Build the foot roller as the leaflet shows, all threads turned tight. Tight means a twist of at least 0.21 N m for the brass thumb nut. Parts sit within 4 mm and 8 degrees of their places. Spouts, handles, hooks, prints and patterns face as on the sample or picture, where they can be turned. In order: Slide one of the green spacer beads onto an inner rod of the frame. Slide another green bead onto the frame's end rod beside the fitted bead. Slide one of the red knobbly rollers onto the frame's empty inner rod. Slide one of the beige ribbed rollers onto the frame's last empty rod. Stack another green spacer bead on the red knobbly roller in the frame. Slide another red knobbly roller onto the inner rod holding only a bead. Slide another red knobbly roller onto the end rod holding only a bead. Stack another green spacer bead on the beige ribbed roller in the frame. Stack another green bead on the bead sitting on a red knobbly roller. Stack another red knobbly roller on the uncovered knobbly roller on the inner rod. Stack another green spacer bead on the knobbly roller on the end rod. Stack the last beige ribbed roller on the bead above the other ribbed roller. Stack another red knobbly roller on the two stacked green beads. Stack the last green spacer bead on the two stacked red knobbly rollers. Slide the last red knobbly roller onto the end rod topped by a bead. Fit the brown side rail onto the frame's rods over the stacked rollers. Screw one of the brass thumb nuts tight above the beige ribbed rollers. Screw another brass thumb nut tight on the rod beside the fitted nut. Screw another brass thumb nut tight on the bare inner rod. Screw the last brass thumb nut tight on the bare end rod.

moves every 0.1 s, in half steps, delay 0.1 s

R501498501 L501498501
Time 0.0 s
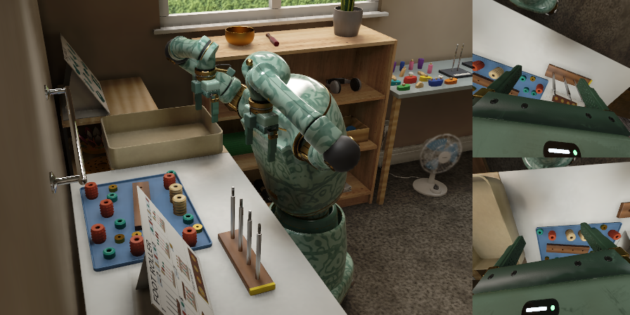C528 R475671641501600500548500412110e446636704 L515672573500600500548500412110e564651533

R503498506
R507500513
R512500527
R521498544
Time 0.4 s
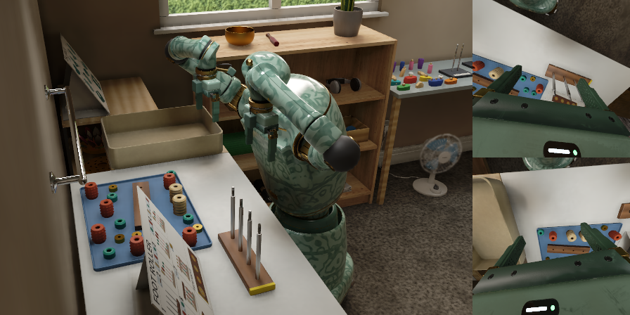C528 R475672642501600500548500412110e446636705 L515672573500600500548500412110e564651533

R526498553
R526498556
R522500546501498501500
R515500530
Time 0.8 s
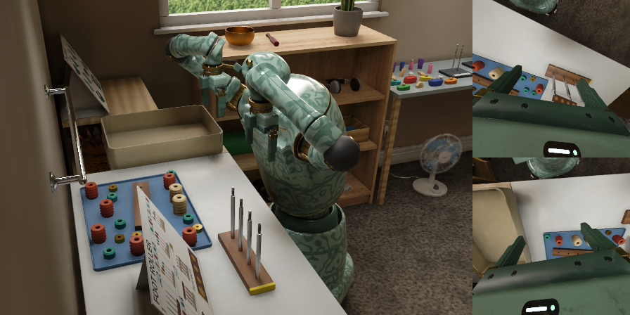C528 R481672654500600500548500412110e445637714 L515672573500600500548500412110e564651533

R508498517
R504498507
hold
hold
hold
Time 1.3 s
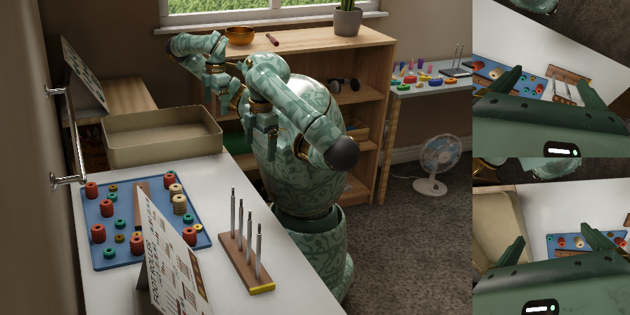C528 R482671656500600500549500413110e445637715 L515672573500600500548500412110e564651533

R501494501 L501496501
R504484501e501490501 L504484501e511480506
R506470503499500501500e506478503 L506468503499500501500e518462510
R507456504e511466506 L507454504e518450513
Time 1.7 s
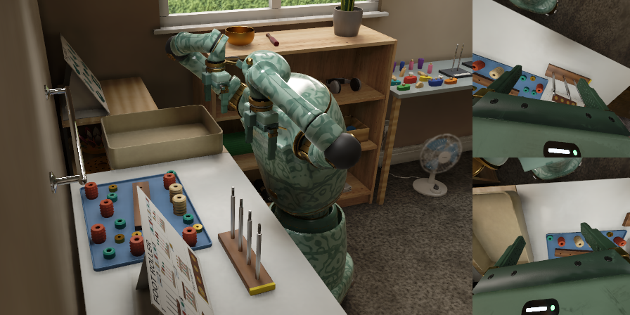C528 R482668657499600500548500413110e446634715 L516668573500600500548500412110e566647534

R503448503e515458507 L503448503e517446514
R500448500e518454507 L500448500e515444516
R501452501e518454510 L500452500e517446514
R501456501e517456509 L501456501e515450513
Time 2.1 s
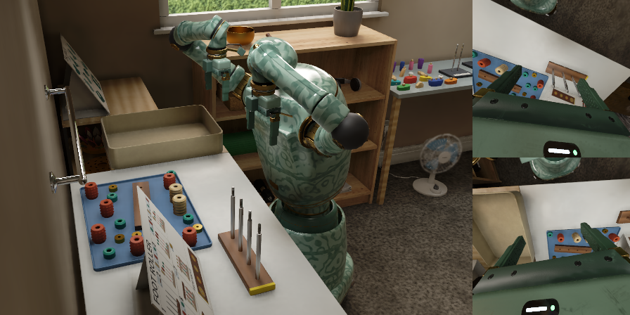C528 R483658657499600500548500413110e449627716 L516658574500600500547500412110e569637537

R501458501499500501500e517458509 L501458501e517450514
R500464500e514462509 L500462500e518452513
R500460500e515460507 L500460500e518448516
R500458500e515460507 L500460500e518448516
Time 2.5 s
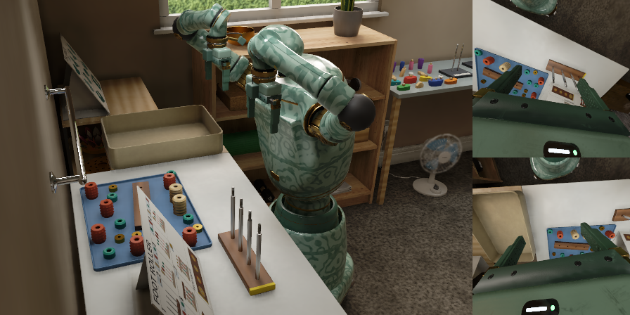C528 R483648657499600499548500413110e453616719 L516648574500600500548500412110e573623541

R500462500e514462506 L501462501e517450514
R500466500e513462504 L500464500e517448514
R499462499e514458506 L499460499e520440520
R499464499501500499500e514460506 L499462499e520438520
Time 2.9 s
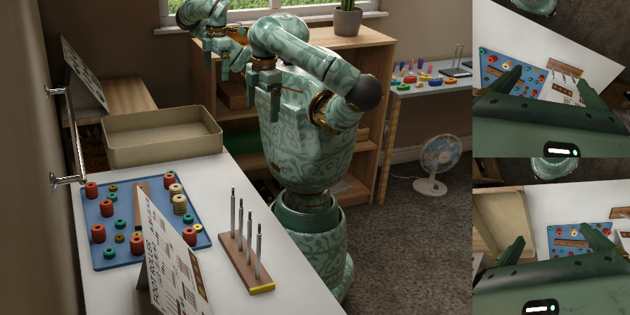C528 R483641657499600499549500413110e456609720 L516641574500600500547500412110e576615544

R497474500e508466506 L499474499e517446517
R496488499 L496490499e510466510
hold
hold
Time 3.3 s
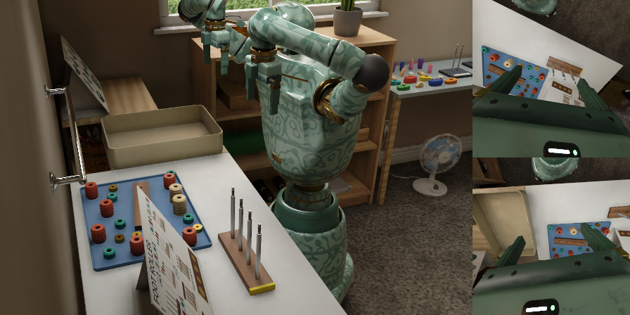C528 R482637656500600500548500413110e457602721 L515637573500600500547500412110e579603547

hold
L504496501500500500500
hold
B500497494
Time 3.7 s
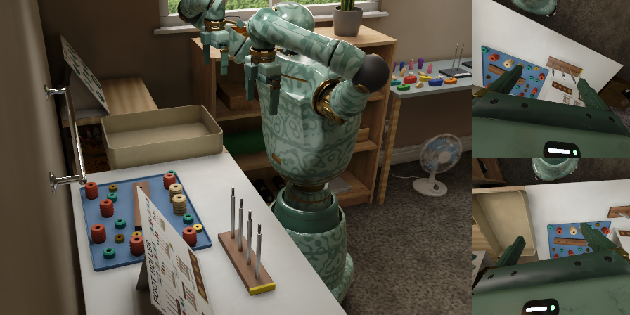C528 R482637656500600500548500413110e457602721 L515637573500600500547500412110e579604547

L500498500 B501489480
B502479464
B502471449
B501466439
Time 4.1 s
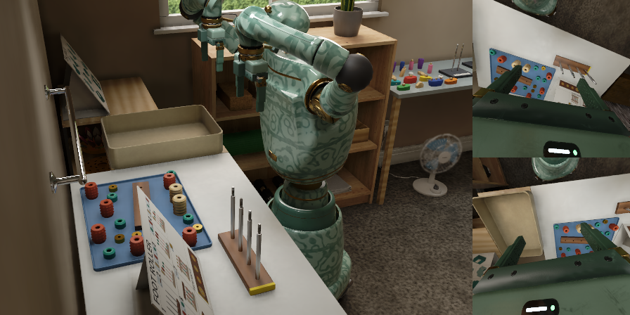C528 R477636668500600500542501409110e458602731 L505637582500600500541500409110e569604551

B501463434
B502464436
B502468442
B502474452
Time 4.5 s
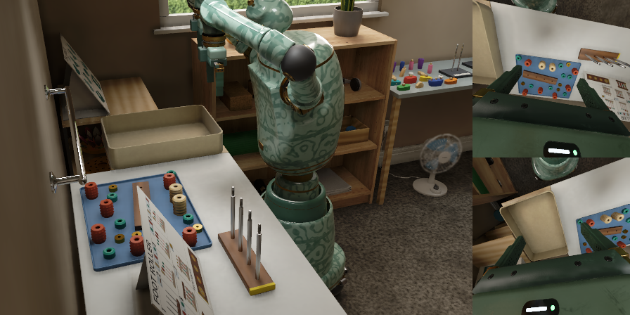C528 R470636701500600500523500403110e463602765 L480637611500600500522500402110e538603567

B501481467
B500491484
hold
hold
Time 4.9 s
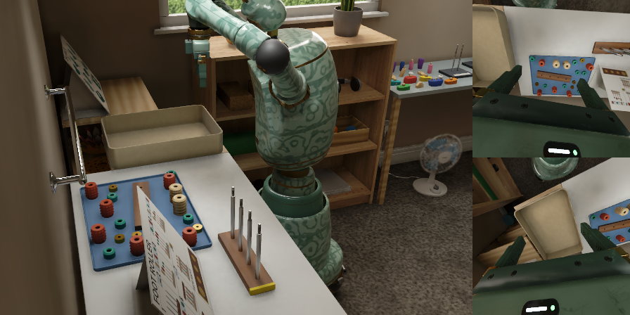C528 R469636715500600500515500401110e469602783 L472637625500600500514500401110e523603578

hold
hold
hold
hold
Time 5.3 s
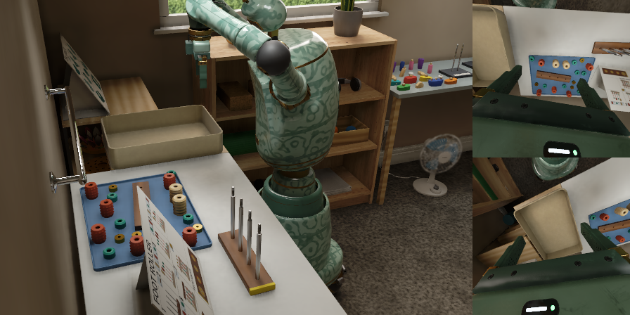C528 R469636714500600500515500401110e468602783 L472637624500600500514500401110e523603578

hold
hold
hold
E505499
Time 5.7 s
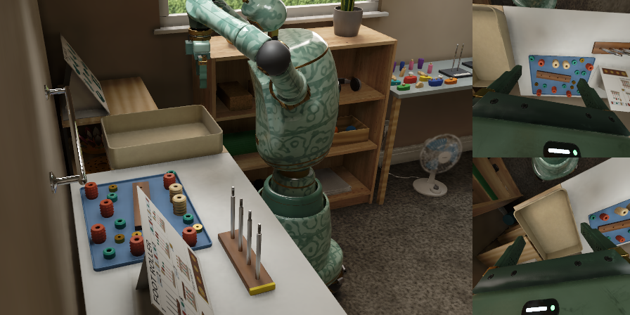C528 R469636714500600500515500401110e468602783 L472637624500600500514500401110e523603578

E526497
E558494
E589491
E606489
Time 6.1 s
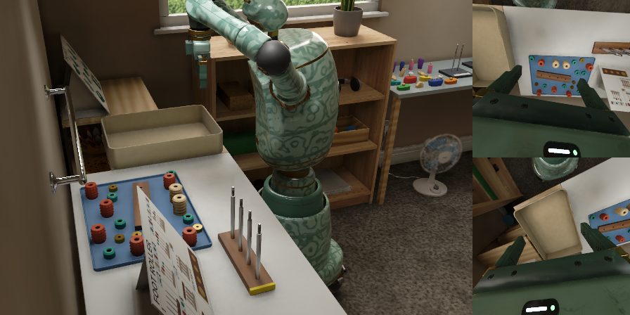C528 R469636714500600500515500401110e468602783 L472637624500600500514500401110e523603578

E604489
E583492
E550495
hold
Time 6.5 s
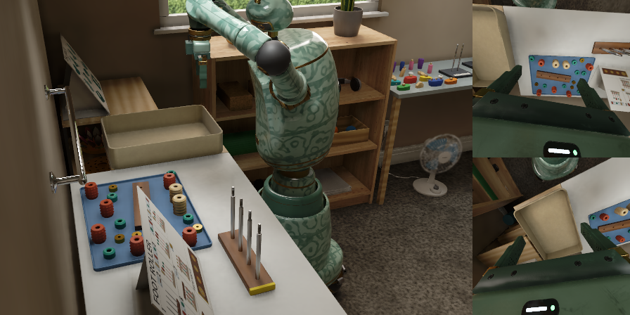C528 R469636714500600500515500401110e468602783 L472637624500600500514500401110e523603578

hold
hold
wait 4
L501500502
L501502506503498501500
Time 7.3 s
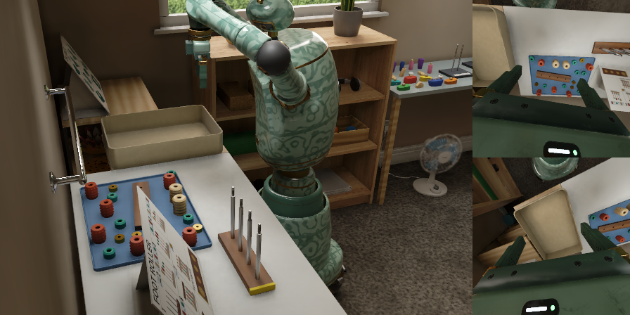C528 R469636714500600500515500401110e468602783 L472637624500600500514500401110e523603578

L501502511506496499500
L500504516511494499500e499502498
L500506521513492499500e501504497
L500506525515488498500e500506496
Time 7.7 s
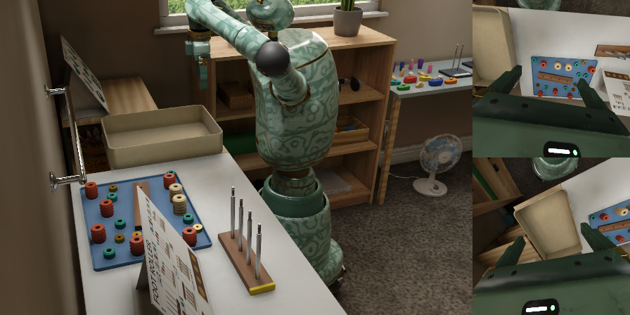C528 R469636714500600500515500401110e468602783 L472638626501600504517504402110e522604578

L502506531519486496500e498506497
L501504538522484494500e497508495
L502504545527480494500e496512493
L504500551532476491500e498512492
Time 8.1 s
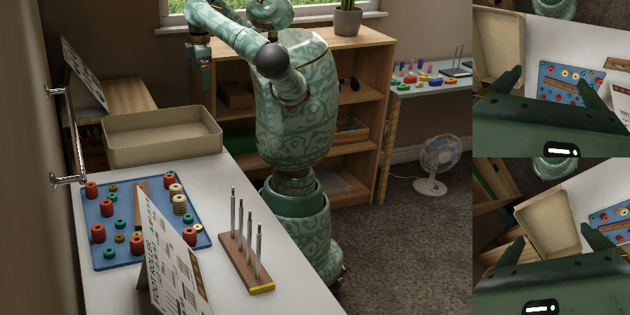C528 R469636714500600500515500401110e468602783 L472639634502598520529519406110e522606576

L505496557536472486500e498514492
L504490564539468483500e496514493
L504484567542464476500e497516490
L503474570545460470500e497516490
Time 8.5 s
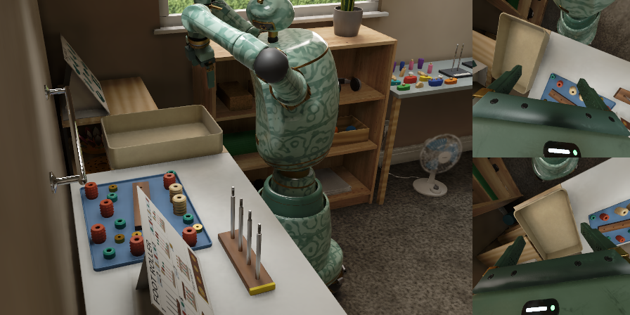C528 R469636714500600500515500401110e468602783 L472638647505589546552537423110e521609575

L503464570548456463500e499518489
L498452570551452457500e499520489
L494442566555450448500e500520488
L486432556559448437500
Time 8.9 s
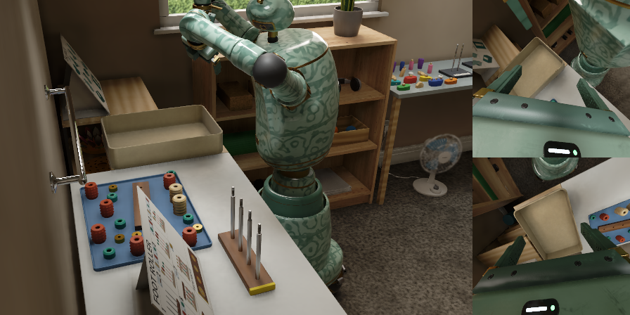C528 R469636714500600500515500401110e468602783 L472631661507568573580540455110e520611574

L476424546560448427500
L464422534559448418500
L451420519562450410500
L437424503564452402500
